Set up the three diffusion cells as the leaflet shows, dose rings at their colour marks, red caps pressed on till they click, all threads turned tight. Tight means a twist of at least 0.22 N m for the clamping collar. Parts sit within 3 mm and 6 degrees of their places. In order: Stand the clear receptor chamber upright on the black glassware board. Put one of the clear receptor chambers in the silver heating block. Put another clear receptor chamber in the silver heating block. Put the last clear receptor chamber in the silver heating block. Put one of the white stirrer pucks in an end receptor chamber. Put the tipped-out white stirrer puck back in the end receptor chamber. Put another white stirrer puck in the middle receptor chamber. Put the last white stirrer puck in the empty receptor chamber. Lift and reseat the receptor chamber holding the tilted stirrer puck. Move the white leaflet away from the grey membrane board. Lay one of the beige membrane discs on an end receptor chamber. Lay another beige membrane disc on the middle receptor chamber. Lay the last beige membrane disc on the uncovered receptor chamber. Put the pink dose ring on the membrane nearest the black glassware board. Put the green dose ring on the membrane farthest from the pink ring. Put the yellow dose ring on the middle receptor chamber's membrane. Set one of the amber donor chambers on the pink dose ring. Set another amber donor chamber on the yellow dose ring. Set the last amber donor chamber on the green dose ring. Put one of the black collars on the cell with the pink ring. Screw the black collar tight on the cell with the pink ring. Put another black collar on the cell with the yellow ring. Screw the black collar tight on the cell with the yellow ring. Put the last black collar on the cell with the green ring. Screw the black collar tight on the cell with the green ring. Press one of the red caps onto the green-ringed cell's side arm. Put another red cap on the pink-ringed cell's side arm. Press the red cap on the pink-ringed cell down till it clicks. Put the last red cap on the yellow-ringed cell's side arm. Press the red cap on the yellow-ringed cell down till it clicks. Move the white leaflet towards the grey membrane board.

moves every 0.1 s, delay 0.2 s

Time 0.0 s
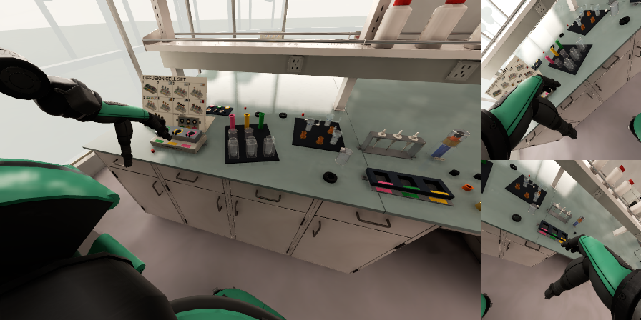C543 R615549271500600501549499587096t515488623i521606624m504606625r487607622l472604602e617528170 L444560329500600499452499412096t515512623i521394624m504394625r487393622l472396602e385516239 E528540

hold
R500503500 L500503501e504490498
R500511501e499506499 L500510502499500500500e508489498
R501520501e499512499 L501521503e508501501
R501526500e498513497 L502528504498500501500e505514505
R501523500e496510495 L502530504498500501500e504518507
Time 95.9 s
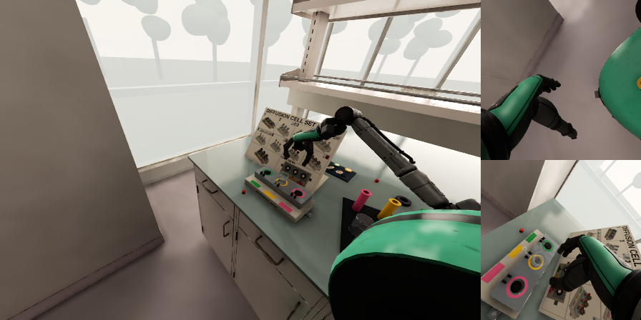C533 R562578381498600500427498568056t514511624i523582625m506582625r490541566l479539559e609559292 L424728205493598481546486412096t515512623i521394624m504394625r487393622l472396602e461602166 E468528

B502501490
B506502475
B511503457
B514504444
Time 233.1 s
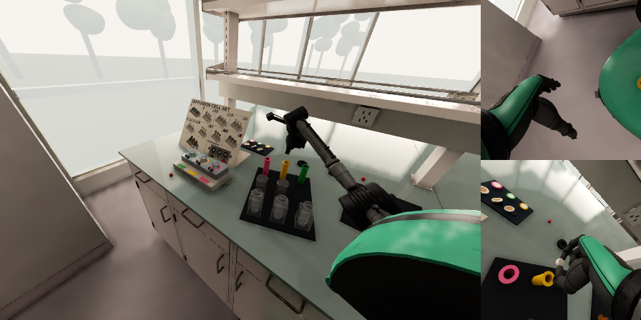C533 R565586407500600500559500581006t518532606i518561608m506545563r490543556l478542551e584568311 L424728204493598480546486412096t515512623i521394624m504394625r487393622l472396602e460602166 E468528

B498500560
B498501547
B499500530
B500500515
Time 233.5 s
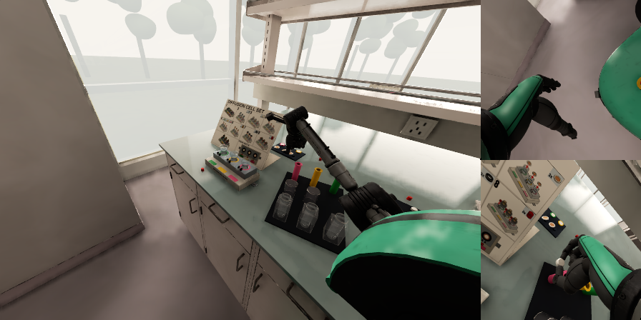C533 R565586407500600500559500581006t518532606i518561608m506545563r490543556l478542551e583567311 L424728204493598481546486412096t515512623i521394624m504394625r487393622l472396602e460602166 E468528

B499500516
B498501530
B498501547
B498502558
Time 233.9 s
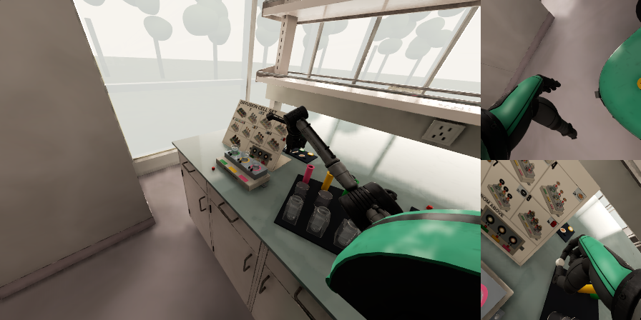C533 R565586407500600500559500581006t518532606i518561608m506545563r490543556l478542551e583567312 L424728204493598481546486412096t515512623i521394624m504394625r487393622l472396602e460602166 E468528

B498502563
Rt499503498i502493496 B498501561
R500499500 B498501552
B498501536
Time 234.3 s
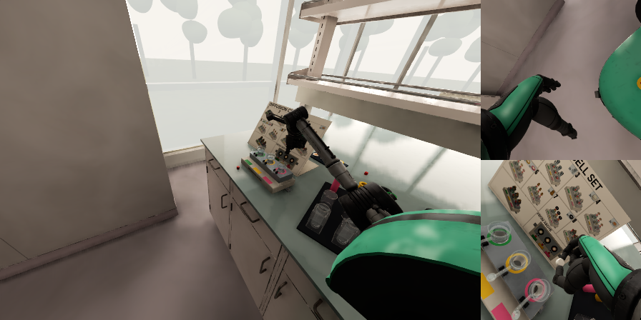C533 R566586407500600500559500581006t518532606i518561608m506545563r490543556l478542551e582568313 L424728205493598481546486412096t515512623i521394624m504394625r487393622l472396602e461602165 E468528

B499500517
hold
hold
hold
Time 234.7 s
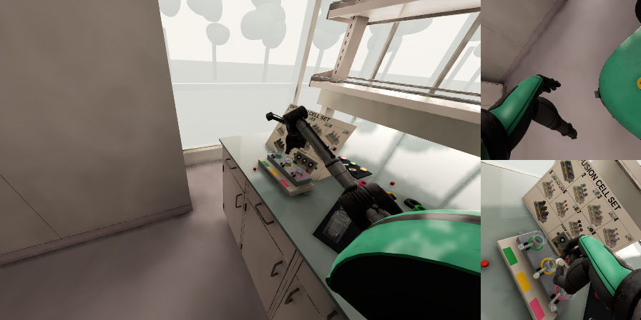C533 R565586407501600500559499581006t517532606i519561608m506545563r490543556l478542551e582567313 L424728205493598481546486412096t515512623i521394624m504394625r487393622l472396602e461602165 E468528

hold
hold
R502497501
R504497502
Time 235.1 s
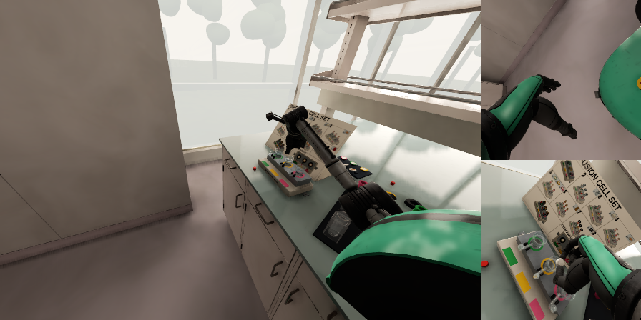C533 R565586407500600500559500581006t517532606i519561608m506545563r490543556l478542551e582567313 L424728205493598481546486412096t515512623i521394624m504394625r487393622l472396602e461602165 E468528

R506501503501501500500
R506506502
R505507501
R503504501
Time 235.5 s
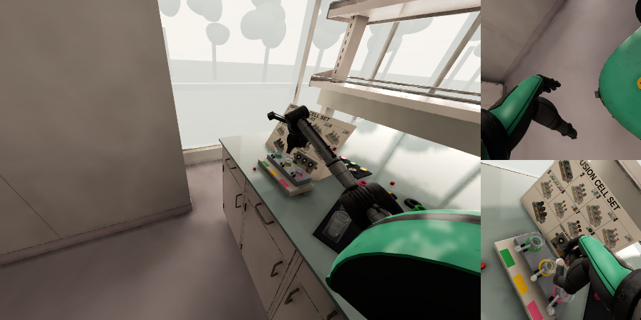C533 R567586408500600501559499581006t517532606i519561608m506545563r490543556l478542551e582567313 L424728205493598481546486412096t515512623i521394624m504394625r487393622l472396602e461602165 E468528

hold
hold
hold
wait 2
R500507500500500501500
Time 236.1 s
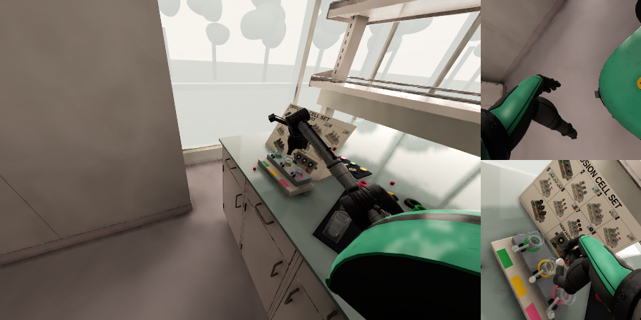C533 R568588409500600501559499580006t517532606i519561608m506545563r490543556l478542551e582568312 L424728205493598481546486412096t515512623i521394624m504394625r487393622l472396602e461602165 E468528

R501514501
R501517501500500501500
R501514500
R500509500
R500505500
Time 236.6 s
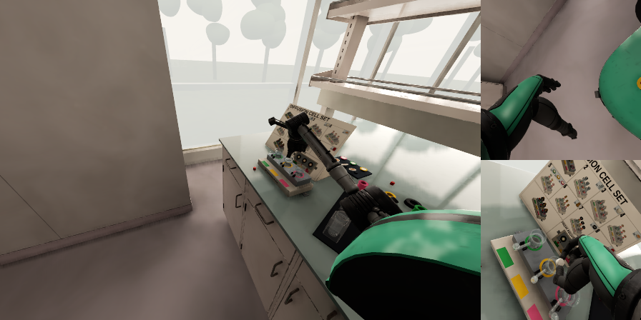C533 R568593409499600501559500580006t517532606i519561608m506545563r490543556l478542551e583570311 L424728205493598481546486412096t515512623i521394624m504394625r487393622l472396602e461602165 E468528

hold
hold
Rt500503499i500493497
hold
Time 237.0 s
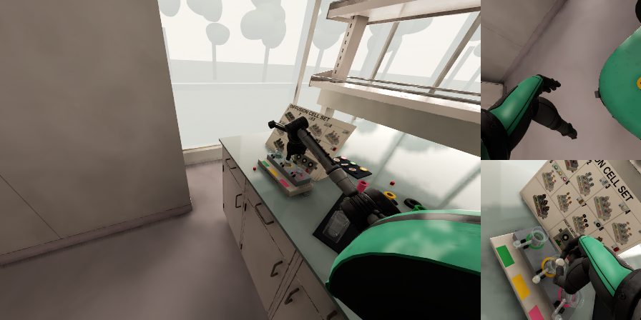C533 R568595409499600501559500580006t517532606i519561608m506545563r490543556l478542551e583570311 L424728205493598481546486412096t515512623i521394624m504394625r487393622l472396602e461602165 E468528

hold
Rt500502499i501496498
Rt500500499i501500500
Rt500499500i501501500
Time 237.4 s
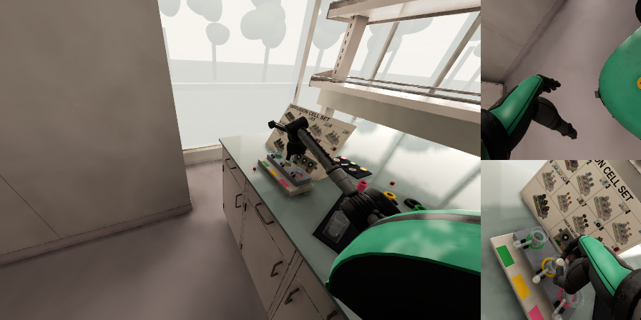C533 R568595409499600501559500580006t517532607i518560608m506545563r490543556l478542551e583570311 L424728205493598481546486412096t515512623i521394624m504394625r487393622l472396602e461602165 E468528

Rt500498500i500501500
Rt500497500i500502499
Rt500497501i500503500
Rt500495500i499506499m500499504r500500503l501498502
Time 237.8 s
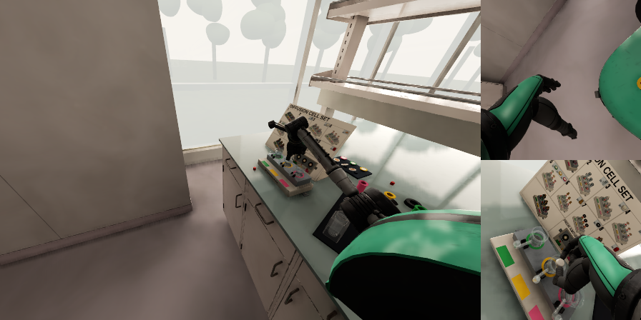C533 R568595409499600501559500580008t517530607i519562609m506545563r490543556l478542551e583570311 L424728205493598481546486412096t515512623i521394624m504394625r487393622l472396602e461602165 E468528

Rt500497500i499504500m500499507r500499504l500499503
Rt500499499m500499507r500497504l500498505
Rm500500506r500499505
R500497500m500500504r500499505l500500503
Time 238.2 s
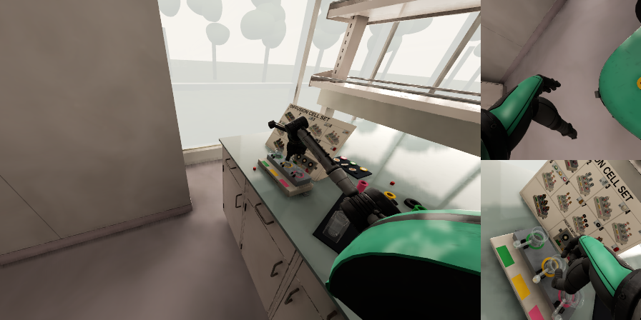C533 R568595409499600501559500580015t517525607i518568608m506544567r490542559l478541553e583570311 L424728205493598481546486412096t515512623i521394624m504394625r487393622l472396602e461602165 E468528

R500491499r500500504l501500502
R505484498500502500500
R515479497500506500500m500500501r500500502l500500501
R527480495500509501500r500500501l500500501
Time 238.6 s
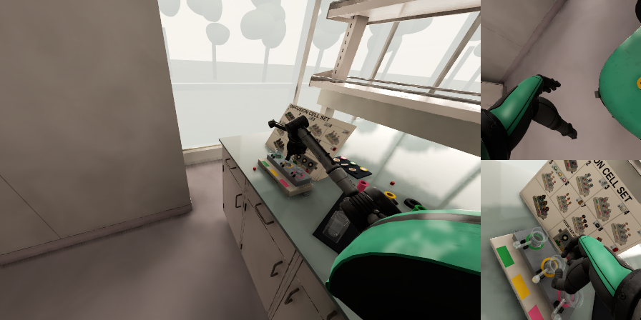C533 R568593409499600501559500580015t517526606i518568608m506543573r490540565l478540558e583569311 L424728205493598481546486412096t515512623i521394624m504394625r487393622l472396602e461602165 E468528

R538484492499509501500
R539489492499508501500
R532492494499508501500l501499501
R521496496499506500500
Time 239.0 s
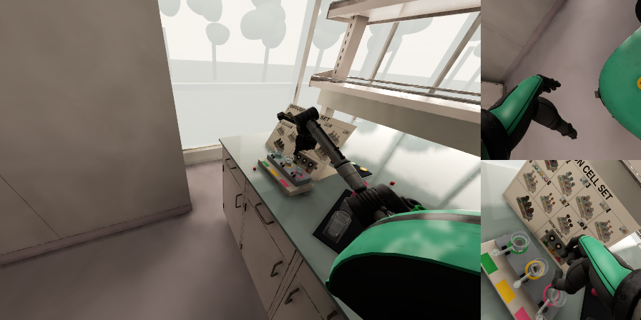C533 R581585406498600501568501573015t517526606i518568608m506543574r490540566l478540559e588566310 L424728205493598481546486412096t515512623i521394624m504394625r487393622l472396602e461602165 E468528

R511497498500504500500
R505498499
hold
hold
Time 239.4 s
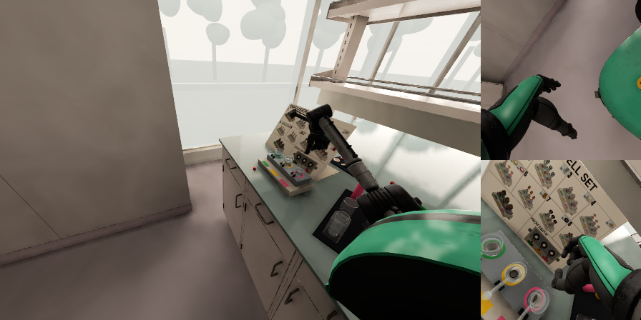C533 R588584405497600501573502568015t517526606i518568608m506543574r490540566l479539560e590565309 L424728205493598481546486412096t515512623i521394624m504394625r487393622l472396602e461602165 E468528

hold
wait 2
R505495496t499498500i499502500
R512493492499500499500
R522499487t500499500
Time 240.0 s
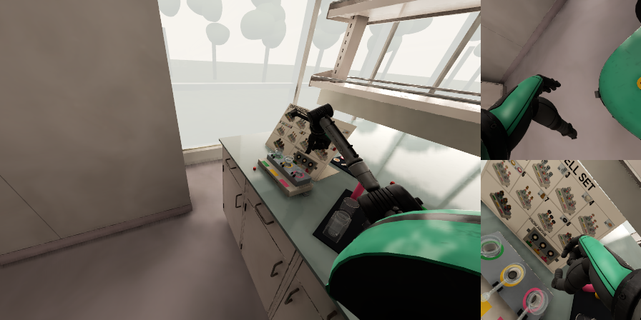C533 R588583405497600501574501568015t517526606i518568608m506543574r490540566l479539560e590565309 L424728205493598481546486412096t515512623i521394624m504394625r487393622l472396602e461602165 E468528

R527508484
R526510486
R519507489500499499500
R510503494
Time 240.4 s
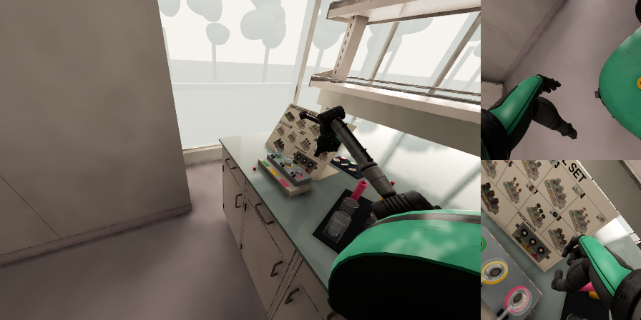C533 R599584399498600500574501568017t517524606i517570608m506543574r490540566l479539560e597566303 L424728205493598481546486412096t515512623i521394624m504394625r487393622l472396602e461602165 E468528

hold
hold
hold
hold
